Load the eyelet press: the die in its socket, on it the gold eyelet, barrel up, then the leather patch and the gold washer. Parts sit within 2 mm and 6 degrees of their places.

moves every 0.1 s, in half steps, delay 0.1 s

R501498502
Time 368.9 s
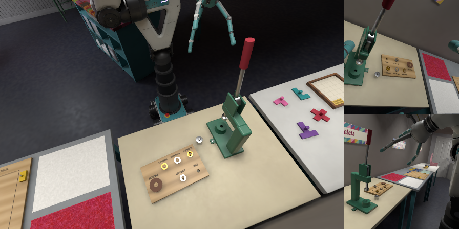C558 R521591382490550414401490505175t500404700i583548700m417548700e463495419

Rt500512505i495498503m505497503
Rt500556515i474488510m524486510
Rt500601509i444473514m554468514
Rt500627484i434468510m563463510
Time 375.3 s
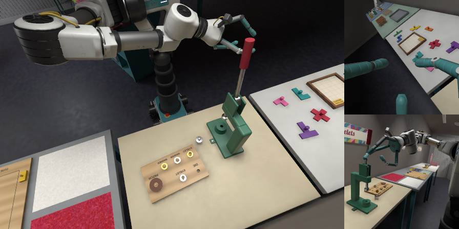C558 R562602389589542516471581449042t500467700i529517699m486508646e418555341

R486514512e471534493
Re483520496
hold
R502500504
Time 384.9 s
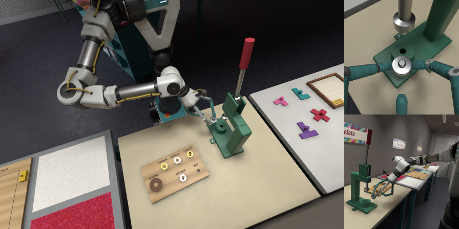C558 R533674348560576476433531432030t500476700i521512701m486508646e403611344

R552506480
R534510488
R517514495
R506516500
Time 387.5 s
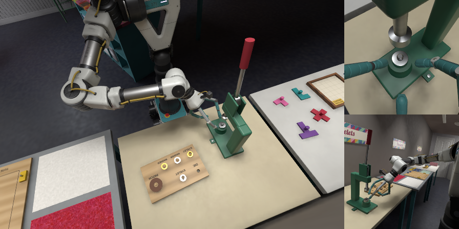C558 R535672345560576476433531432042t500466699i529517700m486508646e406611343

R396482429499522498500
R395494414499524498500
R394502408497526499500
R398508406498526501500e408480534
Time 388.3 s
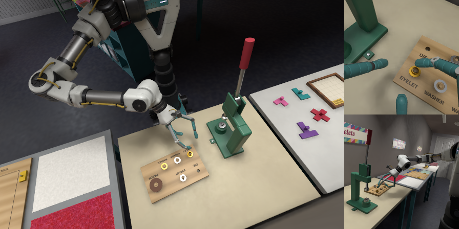C558 R504672319553575461419531450042t500466699i529517700m486508646e378605352

R494530474498506501500
R502518488
hold
hold
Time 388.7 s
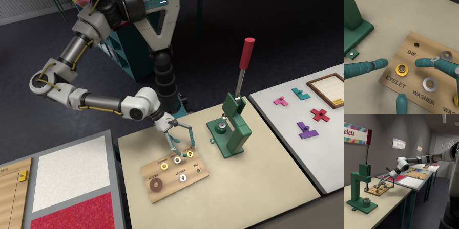C558 R502677314552575459418531453042t500466699i529517700m486508646e377606353

hold
hold
Rt500514500i489493500
hold
hold
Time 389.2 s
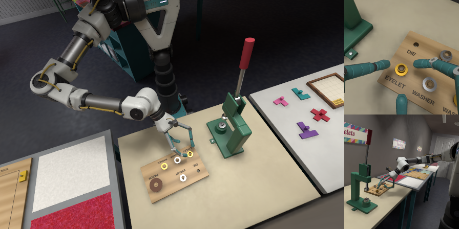C558 R502677313552575459417531453037t500471700i526515700m486508646e377607353

Rt500502500
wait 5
R504508500
R509518496
R513530495
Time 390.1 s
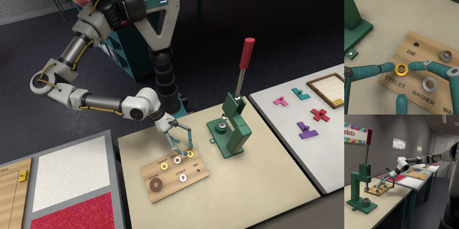C558 R502678313552575459417531453024t500480699i518510700m486508646e377607353

R513534495
R509534496
R506528500
R503518503
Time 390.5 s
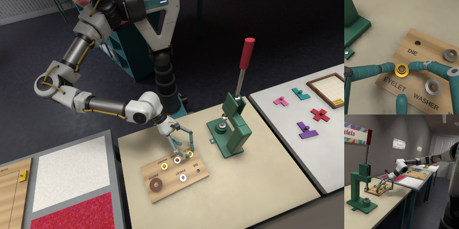C558 R503683312552575459417531453024t500480699i518510700m486508646e379609352

hold
hold
hold
R501498502
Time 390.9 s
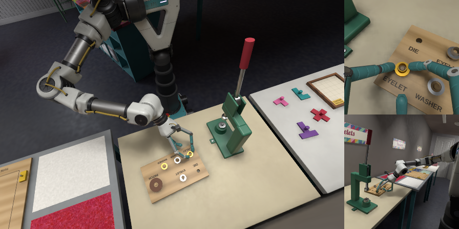C558 R504685312552575459417531453024t500480699i518510700m486508646e380611353

hold
Rt500502501i498499500
hold
Rt500503500i498499500
Rt500504499i498499500
Rt500504499i498499500
Rt500503500i497499500
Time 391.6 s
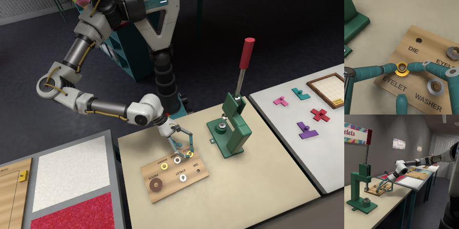C558 R503685312552575459417531453020t500484700i515509700m486508646e380611353

Rt500503500
Rt500503500i498498500
Rt500503499i498497500
Rt500504499i498496499
Ri497495499
hold
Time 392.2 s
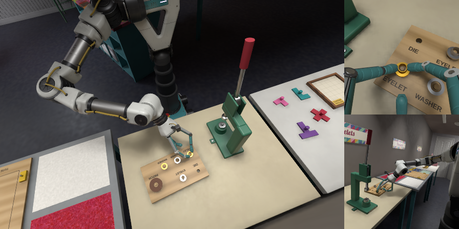C558 R504685312552575459417531453018t500486700i515509701m486508646e380611353

hold
R501484502
R503468503
R509448511500498500500e495474493
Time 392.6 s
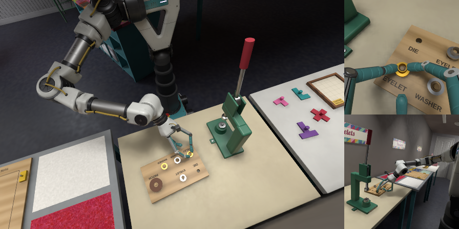C558 R503685312552575459417531453018t500486700i515508701m486508646e380611353

R519436525500494500500e501470491
R539440551500488500500e512476486
R560454575500482500500e527488482
R574468595500478500500
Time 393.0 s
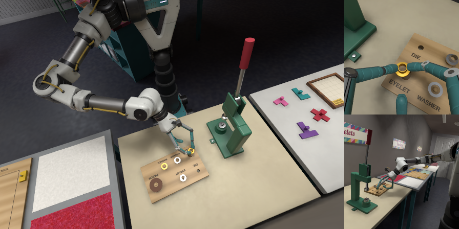C558 R506677315553575460419531451018t500487700i515508701m486508646e380607351

R582476602500476500500
R584478608500474500500
R584480608500474500500
R583480604500474500500
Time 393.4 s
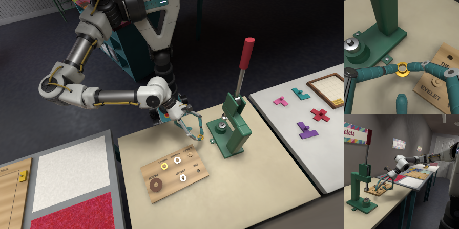C558 R518673330557575467425531442018t500487700i515508701m486508646e388608348

R576484594500476500500e568506480
R568492569500482500500e558506484
R556502541500488500500e549506488
R538504519
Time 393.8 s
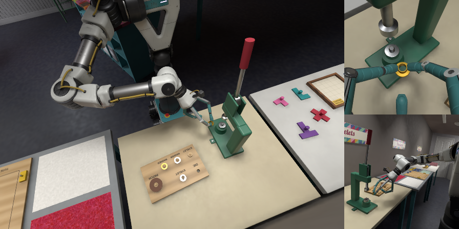C558 R530670345561575474433531432018t500487700i515508701m486508646e400609344

hold
hold
hold
hold
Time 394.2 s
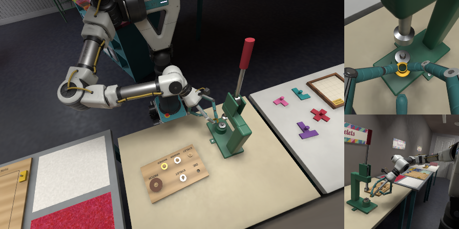C558 R535671347562575476435531431018t500487700i515508701m486508646e404610343

R517500495500502500500
R535500490502502499500
R548502486501504497500
R548506486503504497500
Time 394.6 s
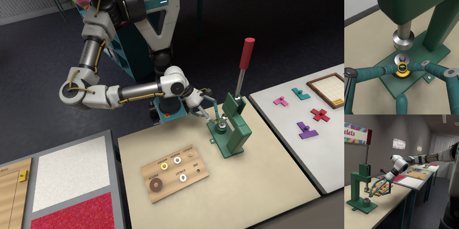C558 R537671346562575476435532431018t500487700i515508701m486508646e406610343

R535510490
R520512496
R508512499
R503512503
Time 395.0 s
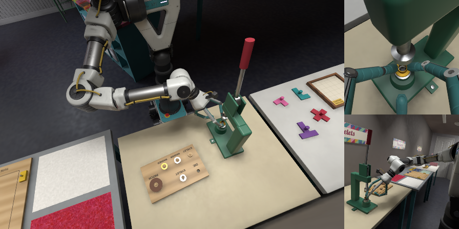C558 R543673344562575476434533433018t500487700i515508701m486508646e411612343

R502512504
R502512504
hold
hold
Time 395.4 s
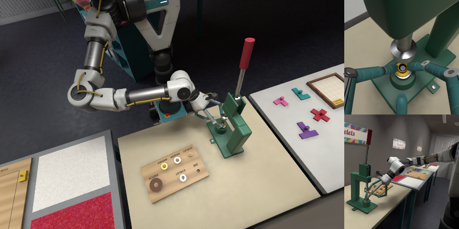C558 R543675344562574476434534433018t500487700i515508701m486508646e411613343

hold
hold
Rt500498499i502501499
Rt500495501
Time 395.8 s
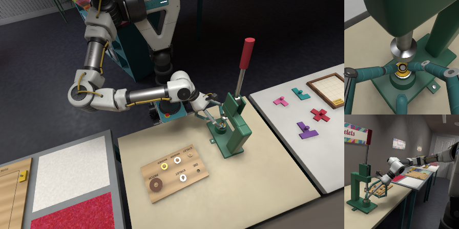C558 R543675344562574476434534433018t500487700i515508701m486508646e411614343

Rt500495501i501501499
Rt500495501i501501499
Rt500495501i501501500
Rt500495501
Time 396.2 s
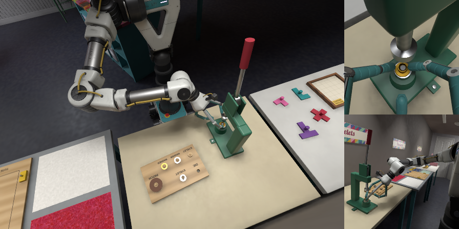C558 R543675344562574476434534433024t500480701i517510699m486508646e411614343

Rt500495501
Rt500495501
Rt500495501
Rt500495501
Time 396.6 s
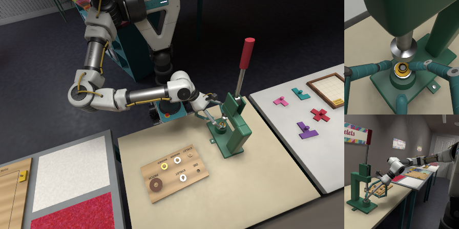C558 R543675344562574476434534433029t500473702i518510700m486508646e411614343

Rt500496500
Rt500497500
Rt500497500
Rt500496500
R499496503t500483499
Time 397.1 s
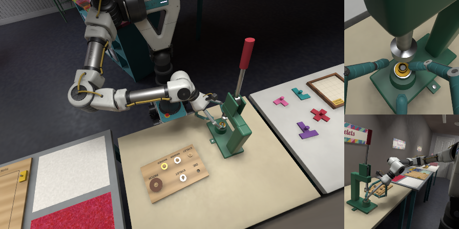C558 R543675344562574476434534433033t500468703i518510700m486508646e411614343

R488484507t500483499
R475470513t500483498
R456452514t500485498
R438442508499502503500t500489498
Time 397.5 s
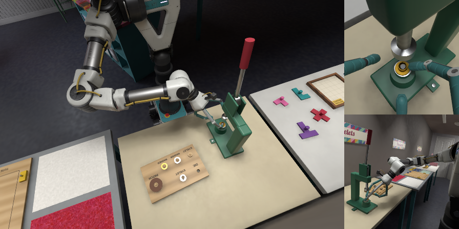C558 R541674345562574476434534433046t500448701i518510700m486508646e410613343

R418448487497504503500
R402464459496506506500e404454514
R394484434494506507500e395458523
R392496419494508507500e395462529
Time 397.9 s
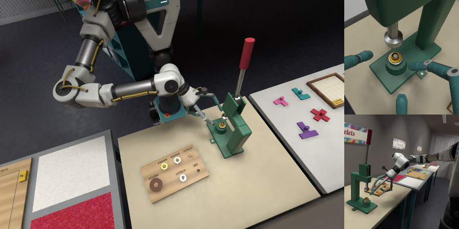C558 R530666343561575474432532434053t500437699i518510700m486508646e399608344

R394506412492508508500e399472534
R394508408492510508500e404474536
R394510408492510508500e410474538
R394510408492510506500
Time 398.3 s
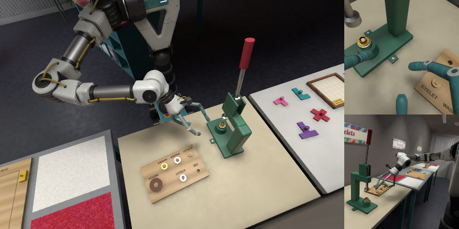C558 R513667330557576469429527435053t500437699i518510700m486508646e383602348

R395510410492510508500
R394510408492508508500
R395510410492508508500
R394510408492510508500
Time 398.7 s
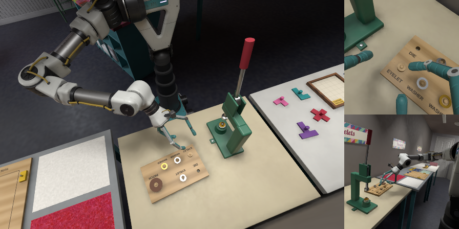C558 R496668315553577463425522438053t500437699i518510700m486508646e371599354

R394510408492510506500
R394510408492510506500
R394510408492510508500e457486533
R396510407492510508500e466486527
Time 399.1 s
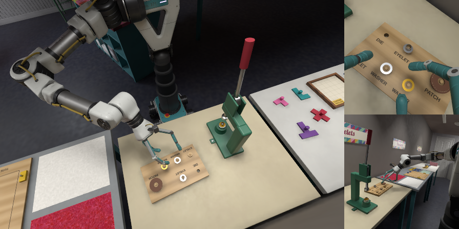C558 R479671299548577458421517441053t500437699i518510700m486508646e363597361

R404518410492508508500
R417528416493508505500
R444538433495506504500
R471540451
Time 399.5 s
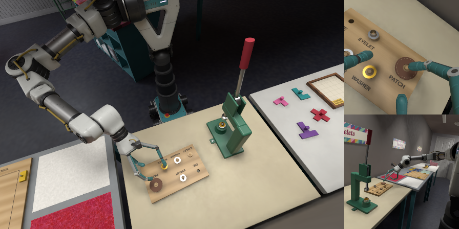C558 R463673285543577453418512444053t500437699i518510700m486508646e358596364

R493530473
hold
hold
hold
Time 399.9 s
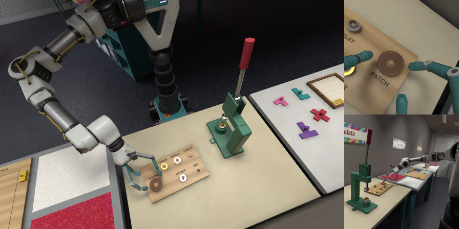C558 R460679278542577451417511445053t500437699i518510700m486508646e360598363

hold
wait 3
R503494503
hold
hold
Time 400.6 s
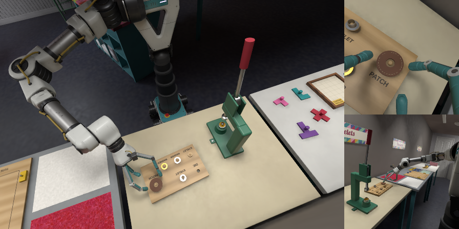C558 R460679278542577451417510446053t500437699i518510700m486508646e360598363

hold
R502498504
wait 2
R504508498
R508518494
R511530491
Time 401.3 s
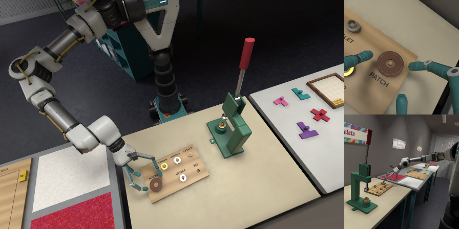C558 R460679278542577451417510446053t500437699i518510700m486508646e360598363

R511534491
R507534495498500501500
R504528500
R503518501
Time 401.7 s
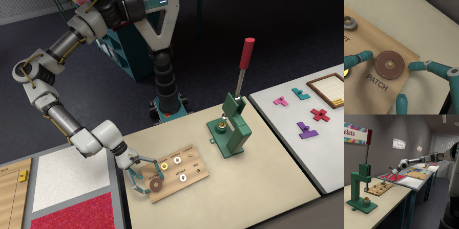C558 R461684276542577451417510446053t500437699i518510700m486508646e362600361

hold
hold
R502498504
hold
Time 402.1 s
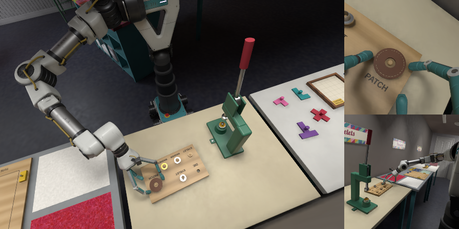C558 R461687276541577451417510445053t500437699i518510700m486508646e363601361

hold
Rt500505500i499499501
hold
Rt500505500i498499500
Rt500503500i497498500
hold
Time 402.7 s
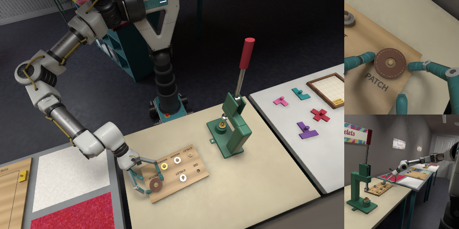C558 R461687276541577451417510445049t500442699i517510700m486508646e363601361

Ri497499500
Ri497498499
Ri497498499
Ri497498499
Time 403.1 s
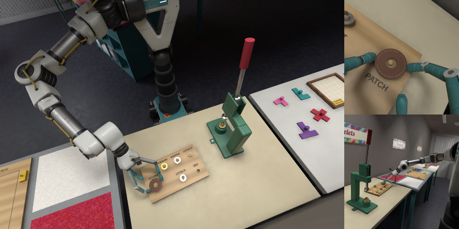C558 R461687276541577451417510445046t500444699i513508700m486508646e363601361

Ri497497499
Rt500501500
Rt500502500
Ri498497500
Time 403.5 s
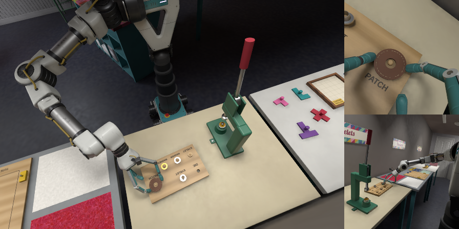C558 R461687276541576451417510445044t500443699i511507700m486508646e363601361

Ri499497500
R502496504
R502482504
R504464505
R517444515500498500500
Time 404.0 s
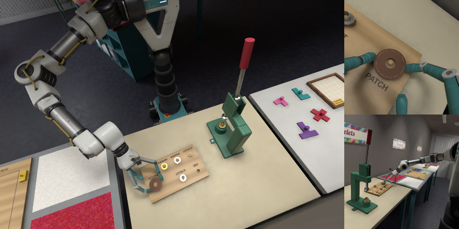C558 R461686276541577451417510445044t500443699i511507700m486508646e363601361

R535434531499494498500
R563442556499488498500e500482496
R585460577498482496500e511488489
R601474592497480497500
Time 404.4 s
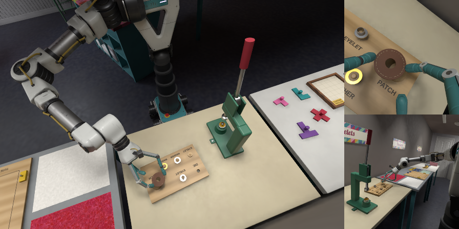C558 R465678279543576452418510443044t500443699i511507700m486508646e362599361

R609484600497478497500
R612484602497478497500
R612486602498476496500
R614486602498476496500
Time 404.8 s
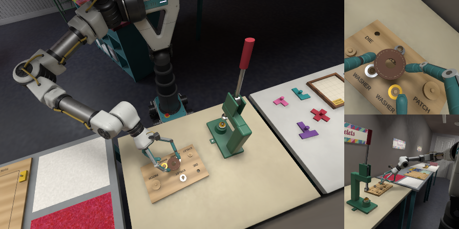C558 R484675296550574456426511433044t500443699i511507700m486508646e366599358

R612486602498476496500
R612486602498478494500e550514470
R612486602496478495500
R614486602496478495500
